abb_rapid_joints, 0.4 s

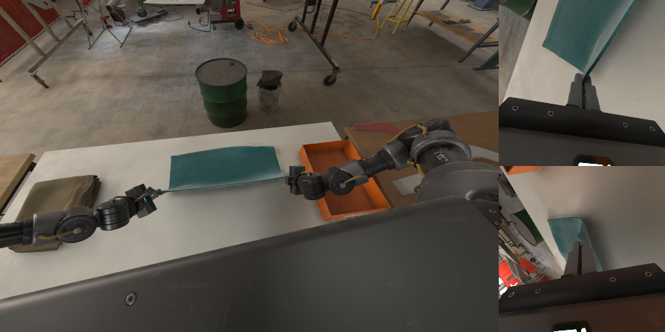R joints 62 49 -125 124 14 -69 15, 436 -260 116, 63 3 -78, -77 10 -62, 3. L joints 66 60 -124 115 10 -39 -157, 473 308 118, 62 -23 -75, -78 -24 -58, 3. Torso joints 917. Base. Head -12 58. Camera 118 -14 778, 52 -11 -85, -21 -98 0
T_ROB_R: MoveAbsJ [62.0,49.1,-124.8,123.6,13.9,-68.6,14.8], vmax, fine, tool0;
T_ROB_R: g_MoveTo 2.7;
T_ROB_L: MoveAbsJ [66.0,59.5,-124.4,115.5,10.3,-39.1,-156.8], vmax, fine, tool0;
T_ROB_L: g_MoveTo 2.7;
Set_torso [916.6];
Set_base [0.0,0.0,0.0];
Set_head [-12.0,57.9];

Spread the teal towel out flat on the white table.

T_ROB_R: MoveAbsJ [43.6,46.8,-122.1,119.6,51.8,-65.1,-21.0], vmax, fine, tool0;
T_ROB_R: g_MoveTo 0.0;
T_ROB_L: MoveAbsJ [56.1,58.4,-126.5,112.9,23.6,-37.9,-164.6], vmax, fine, tool0;
T_ROB_L: g_MoveTo 0.4;
Set_head [-11.9,57.9];
